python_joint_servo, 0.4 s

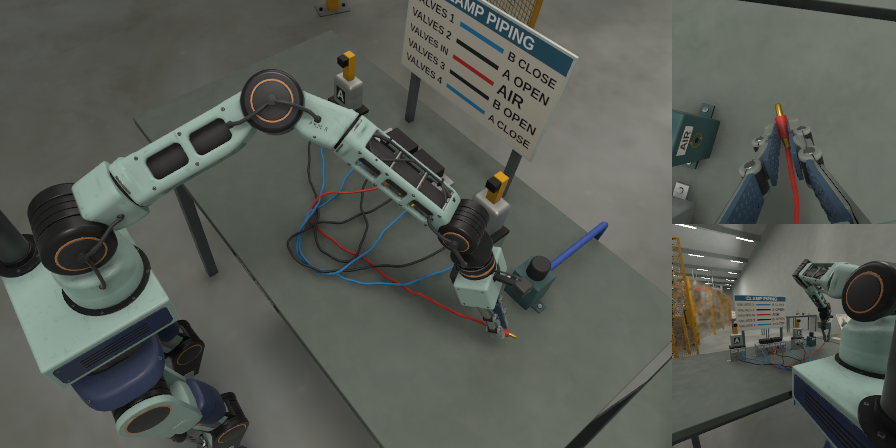R joints 6 68 -52 75 57 38 -4, 586 -449 88, 21 -38 -90, -88 -48 0, 12. Torso joints 437. Base. Camera 79 -606 1008, 35 47 -81, 80 -59 0
arm.servo_j([0.106, 1.178, -0.909, 1.310, 0.990, 0.655, -0.077])
arm.gripper.move(0.012)
torso.move(0.437)
base.move(0.000, 0.000, 0.000)

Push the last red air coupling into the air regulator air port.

arm.servo_j([0.208, 1.045, -0.755, 1.361, 0.994, 0.626, -0.482])
arm.gripper.move(0.007)
